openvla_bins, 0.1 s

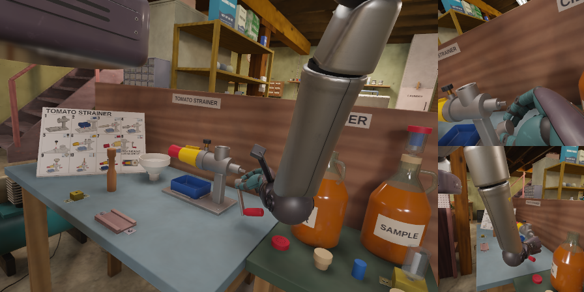R 66 102 648, -62 27 74, 64 -36 67, 16, tips 15 30 124, 23 62 125, 5 61 125, -10 43 56, -22 41 51. Camera 1110, 9 -97 -21

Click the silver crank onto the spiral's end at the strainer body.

133 124 130 134 127 141 3 128 128 128 128 128 128 128 128 128 128 128 128 128 128 128
